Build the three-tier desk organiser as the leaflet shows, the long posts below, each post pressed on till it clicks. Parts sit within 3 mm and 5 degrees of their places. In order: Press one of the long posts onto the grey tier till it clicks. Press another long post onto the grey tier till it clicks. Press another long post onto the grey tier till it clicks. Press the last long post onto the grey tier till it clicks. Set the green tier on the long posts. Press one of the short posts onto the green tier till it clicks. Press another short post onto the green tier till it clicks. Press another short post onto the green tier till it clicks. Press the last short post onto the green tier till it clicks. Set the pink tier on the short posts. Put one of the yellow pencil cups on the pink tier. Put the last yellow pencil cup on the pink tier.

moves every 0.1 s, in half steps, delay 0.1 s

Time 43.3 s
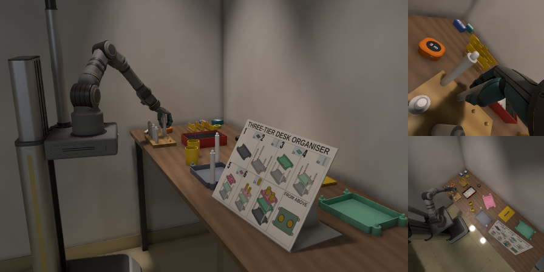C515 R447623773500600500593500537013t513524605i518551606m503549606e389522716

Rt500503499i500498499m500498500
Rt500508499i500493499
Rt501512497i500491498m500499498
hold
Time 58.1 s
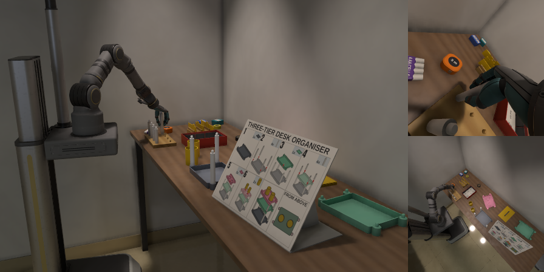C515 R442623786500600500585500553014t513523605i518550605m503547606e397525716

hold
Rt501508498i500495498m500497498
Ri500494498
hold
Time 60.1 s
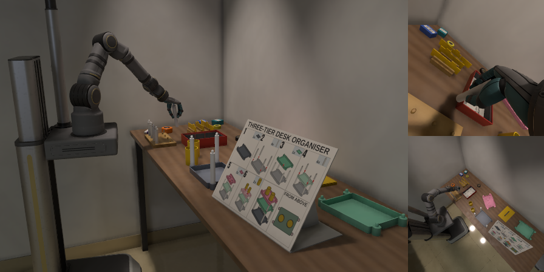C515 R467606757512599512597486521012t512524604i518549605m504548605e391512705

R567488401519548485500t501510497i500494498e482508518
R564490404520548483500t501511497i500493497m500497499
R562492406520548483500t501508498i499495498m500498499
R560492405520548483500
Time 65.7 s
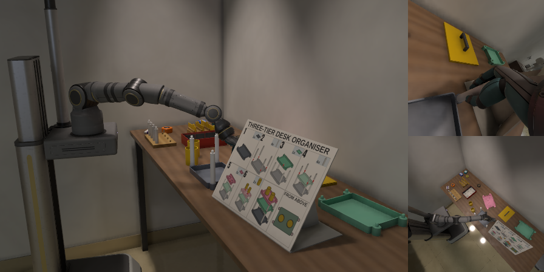C515 R535622610501600499588499453011t512524604i518548604m503547605e437557639

R500506500
R500498500
R500492500502500501500
R500492500
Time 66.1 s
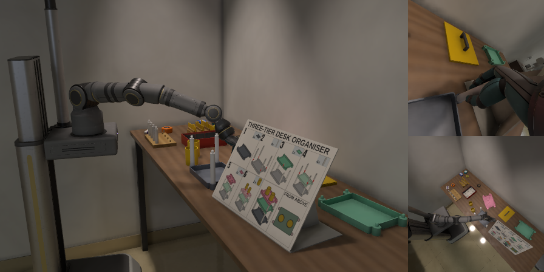C515 R534622610500600499588500453011t512524604i518548605m503547605e436556639

R500492500
Rt501508498i499496499m500498499
Rt501509498i499495499m500497499
Rt501510497i499494498
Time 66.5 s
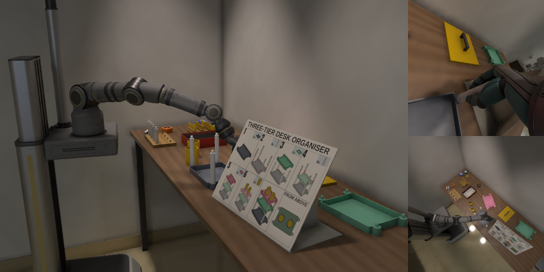C515 R534621610500600500588500453012t512524604i518549605m503548605e436555638

Rt501511497i500493497m501496498
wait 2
R500498500t500506499i499497499m500498499
Rt499500500i499500500m499500500
R498500499t500499500i499501500m499501500
R498496499
R498474499i500501500m500501500
R499446502t500499500i500502500m500502500
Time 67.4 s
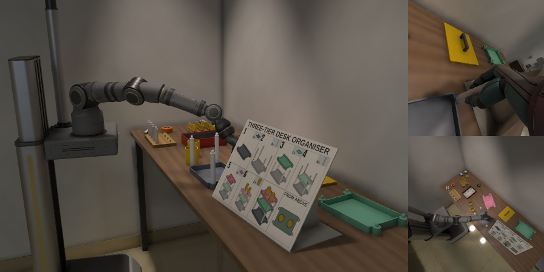C515 R535621610500600500588500453015t512522605i517550605m503548605e436555638

R499408502t500493500i500510500m500510500
R499382502t500490499i500511500m500513500
R497366503500502500500t500493500
R490360505500504500500t500499500
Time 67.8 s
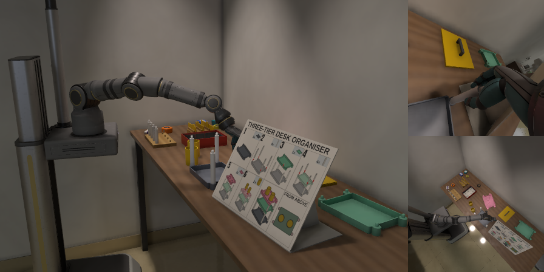C515 R535607611500600500588500453031t512515604i517559605m503558605e434547638

R478362512500508500500t501503500m501502500
R463364518500510500500e463404512
R449368524
R441372524
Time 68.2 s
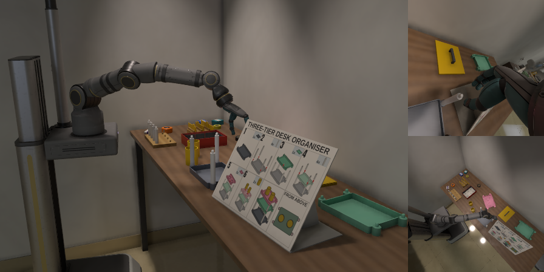C515 R531586612500600499586499449032t513517604i517561605m504562605e429533639

R437378521499498502500
R442386518499492502500
R452406513501490502500
R464430508e462468493
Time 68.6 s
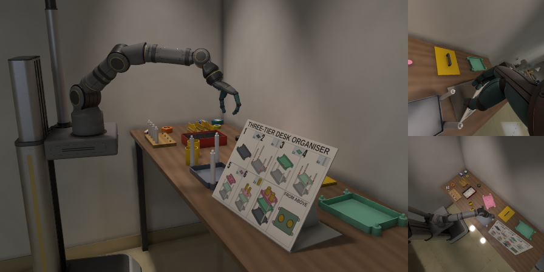C515 R522567616500600499587499450032t513517604i517561605m504562605e419520640

R477458506e477484493
R489480503500498500500
R498492501
hold
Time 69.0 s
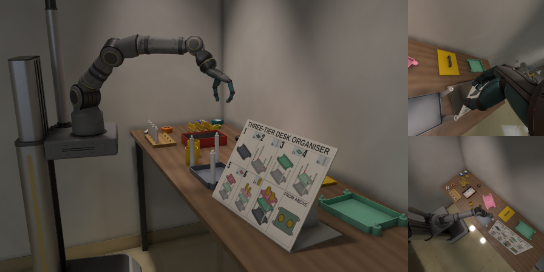C515 R518560617500600500588500452032t513517604i517561605m504562605e416518639

hold
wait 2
B501499501
B502494502
B504487505
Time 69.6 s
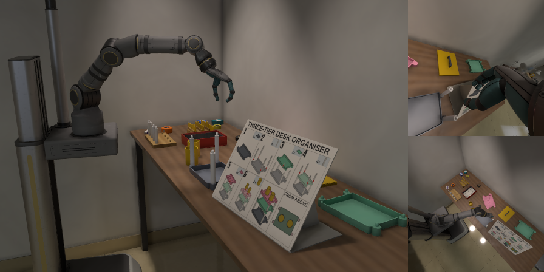C515 R518560617500600500588500453032t513517604i517561605m504562605e417518639

B507480508
B510474510
B513467513
B515461515
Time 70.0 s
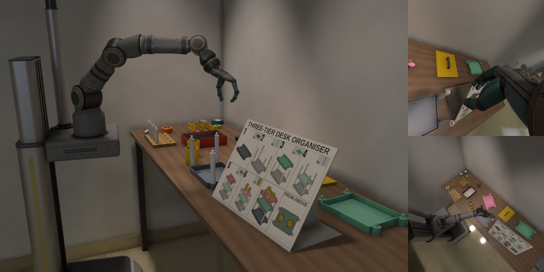C515 R524560613500600499589500455032t513517604i517561605m504562605e423518631

B517455518
B519450520
B521445522
B523441523
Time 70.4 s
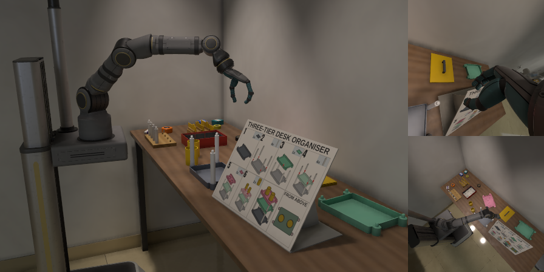C515 R537560604500600500591500459032t513517604i517561605m504562605e437518617

B524437525
B526433526
B527431527
B527429528
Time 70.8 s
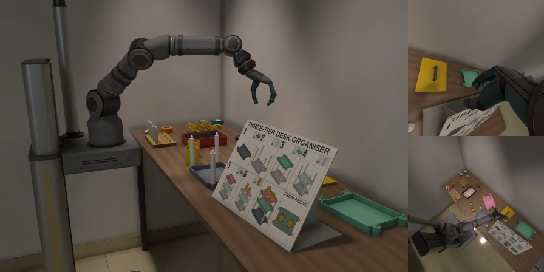C515 R557560594500600500594500466032t513517604i517561605m504562605e456518599

B528428529
B528427529
B529428529
B528428529
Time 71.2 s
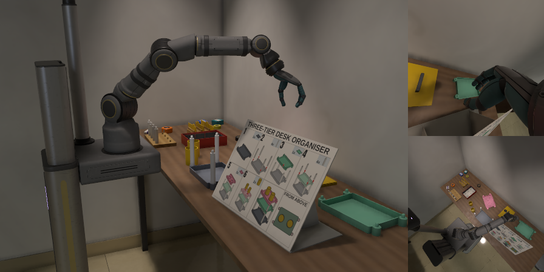C515 R579560583500600500596500474032t513517604i517561605m504562605e478518580

B527430528
B526432527
B526435526
B525437525
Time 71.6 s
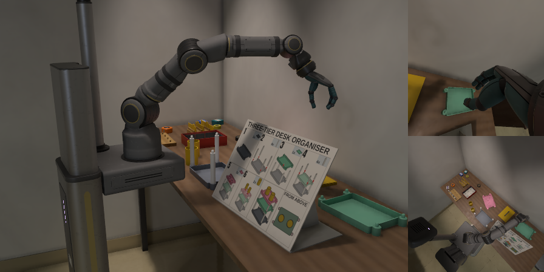C515 R602560575500600500598500481032t513517604i517561605m504562605e501518565

B522441523
B520446521
B518451519
B517457517
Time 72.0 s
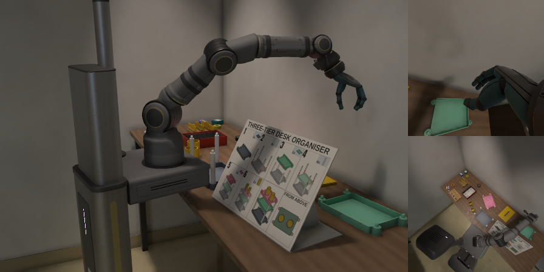C515 R621560570500600500599500488032t513517604i517561605m504562605e520518553

B514463515
B512469513
B509475510
B507481507
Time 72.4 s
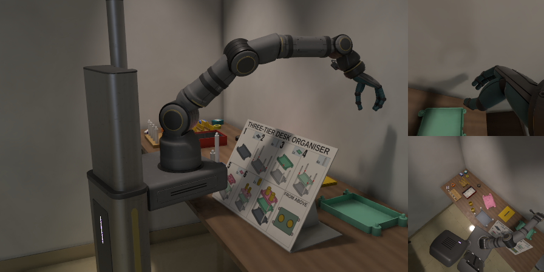C515 R633560567500600500600500492032t513517604i517561605m504562605e532518547

B504488504
hold
hold
hold
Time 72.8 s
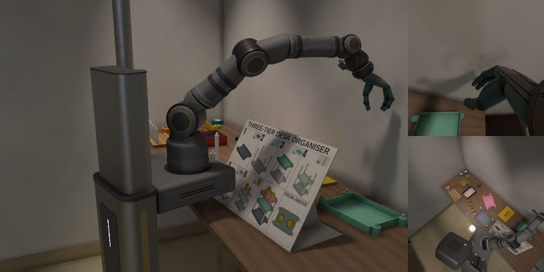C515 R637560566500600500600500493032t513517604i517561605m504562605e534518546

hold
hold
R487526500500508497500t500503500i500497500m500496500
R474554499498518493500t500505500i500496500m500495500
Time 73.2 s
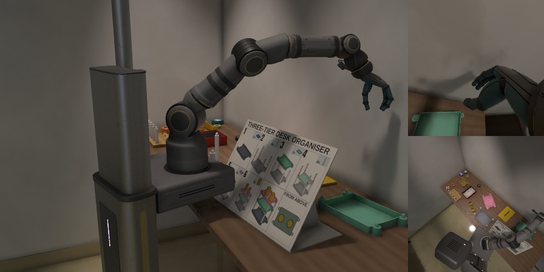C515 R636560567500600500600500492031t513518604i517561605m504561605e534518546

R462580499498530490500i500496500m500495500
R454592498498540487500t500504500i500496500m500496500
R454590498497544485500t500501500i500499500m500499500
R457586497496546483500t500505499i500497499m500498499
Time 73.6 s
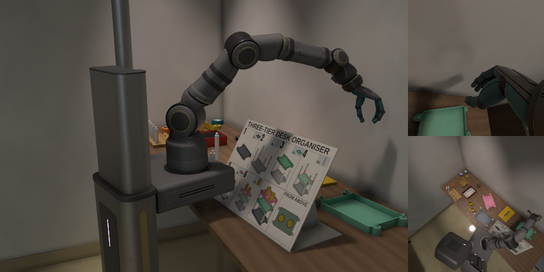C515 R630574566506600498596493474021t513522604i517556605m504556605e528512549

R460584497497548482500t500499500i501500500m500499500
R460586497496548480500t500503500i500498500m500498500
R456598499496548480500t500506498i500496499m500497499
R453606499494548482500t500499500i500501500m499500500
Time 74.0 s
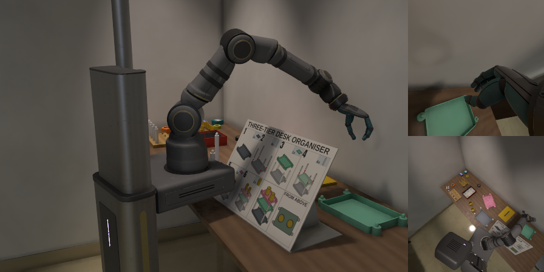C515 R624587566515599493585483451016t513525604i518554605m504554605e527511556

R455610500493548486500t500503500i500499500m500499500
R457604500494550492500t499497501i500501501m500501501
R463600500495550496500
R466598500496550499500m500501500
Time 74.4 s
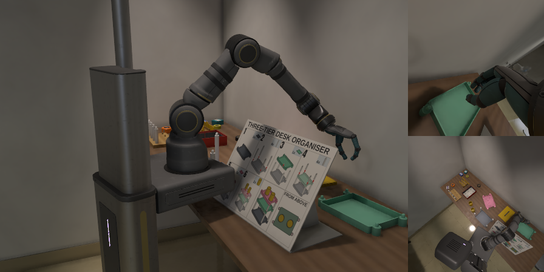C515 R617604566518597485569477431016t513525604i518554605m504554605e533517562

R467604498496550502500
R469608499496546502500
R476598500497534503500
R484578500499522502500
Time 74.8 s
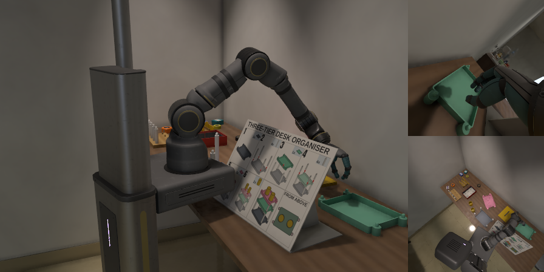C515 R612621565513597479549476416018t512524604i518554605m504555605e541528568

R493548499
hold
R500508500500502500500
hold
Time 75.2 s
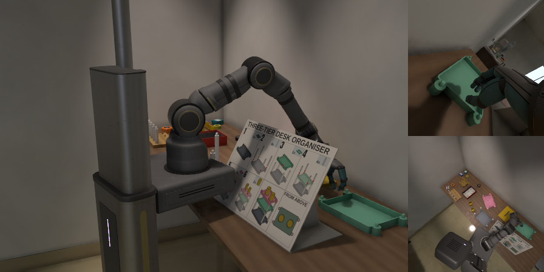C515 R611627565511597478545476414018t512524604i518554605m504555605e543532569

hold
R500500500
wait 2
R500516500t500501500i500499500
R502532501t501505499i500496499m500498499
R502546501t500501500i500499500m500499500
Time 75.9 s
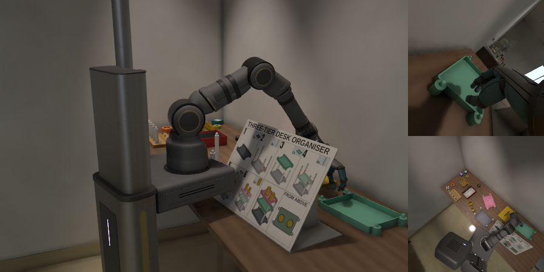C515 R611628565511597478545476414017t513525604i518554605m504555605e544533570

R503548500t500504499i500497499m500498500
R501540498t501507499i500496499m500498500
R500532500t500499500i500500501m500501500
R500522500t500502500i500498500m500499500
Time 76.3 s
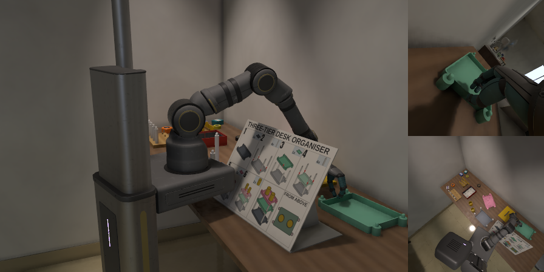C515 R611635565511597478545476414008t513530603i518550604m504552605e546538571

R500516500t499499501i500499500m500497500
R500510500t500501500i500499499m500499500
Rt500499501i500500501m500499501
Rt500501500i500501500m499500500
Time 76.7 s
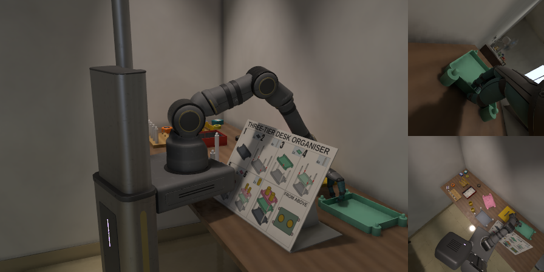C515 R611638565511597478545476414008t513529604i518549604m504551605e546540571

Rt500504499i500498499m500498499
Rt500503500i500496500m500495500
Rt500503501i500497501
Rt500497501m500496501
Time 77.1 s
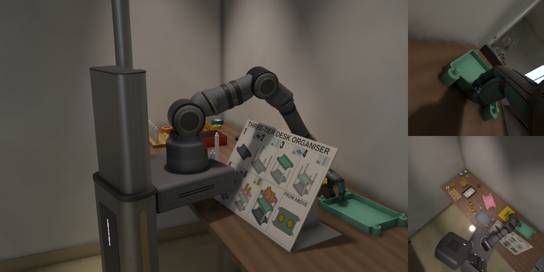C515 R611638565511597478545476414004t513531604i518548605m503548605e546540571

Ri500495500m500495500
Rt500503499i500498499m500499499
Rt501509498i500496498m500498498
Rt501513496i499495497m500498498
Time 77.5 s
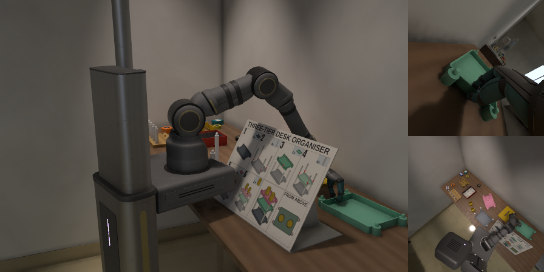C515 R611638565511597478545476414002t513531604i518544605m503545605e546540571

R500496500i499494497
R500480500m500496499
R500462500t501509497
R500438500493500496500m501496498
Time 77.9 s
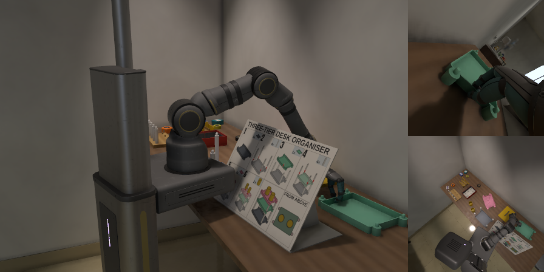C515 R611637565511597478545476414000t513533604i517545605m503545605e546538571

R499426502485500493500
R497428503472500486500
R498440506465500483500
R498452506460500479500
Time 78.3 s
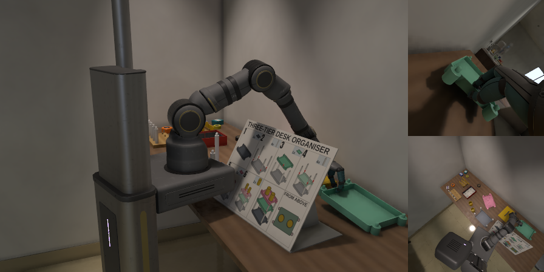C515 R611626565515594470544467417000t513533604i517545605m504546605e543534573

R498458506459500477500
R498460506459500477500
R498464506462500480500
R499470504469500484500
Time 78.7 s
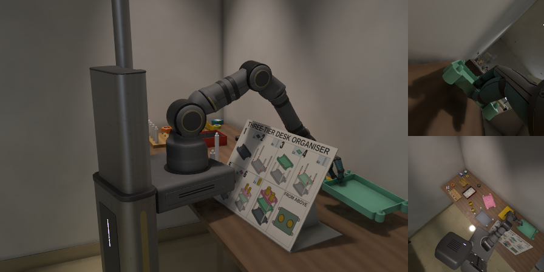C515 R611619566525583451539445426000t513533604i517546605m504546606e542537580

R499480502478500489500
R500486500484500491500
R500490500490500494500
hold
